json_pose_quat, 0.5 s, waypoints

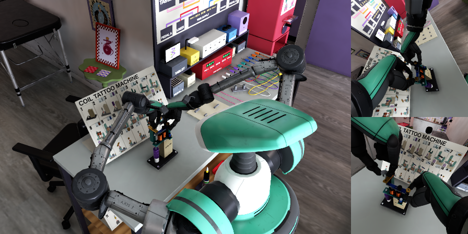R 466 -148 1061, 2 44 -90, 100 4 4, 3, tips 17 34 125, 17 59 126, 7 45 63, -10 43 56, -22 42 51. L 463 -73 1123, 0 -3 -100, -32 95 -3, 3, tips 15 -34 124, 16 -59 126, 6 -46 63, -11 -43 56, -22 -42 51. Base. Camera -223 566 1950, 51 -56 -65, -74 -67 0
{"right": {"position": [0.466, -0.148, 1.061], "rotation": [0.149, -0.672, -0.706, -0.168], "gripper": 0.003, "thumb": [0.017, 0.034, 0.125], "index": [0.017, 0.059, 0.126], "middle": [0.007, 0.045, 0.063], "ring": [-0.010, 0.043, 0.056], "little": [-0.022, 0.042, 0.051]}, "left": {"position": [0.463, -0.073, 1.123], "rotation": [0.002, 0.160, -0.987, 0.017], "gripper": 0.003, "thumb": [0.015, -0.034, 0.124], "index": [0.016, -0.059, 0.126], "middle": [0.006, -0.046, 0.063], "ring": [-0.011, -0.043, 0.056], "little": [-0.022, -0.042, 0.051]}, "base": [0.000, 0.000, 0.000]}

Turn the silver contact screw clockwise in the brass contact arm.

{"right": {"position": [0.466, -0.148, 1.062], "gripper": 0.000, "thumb": [0.021, 0.056, 0.116], "index": [0.020, 0.036, 0.116], "middle": [0.007, 0.045, 0.062], "little": [-0.021, 0.041, 0.051]}, "left": {"position": [0.464, -0.072, 1.119], "gripper": 0.000, "thumb": [0.017, -0.046, 0.120], "index": [0.018, -0.047, 0.122]}}
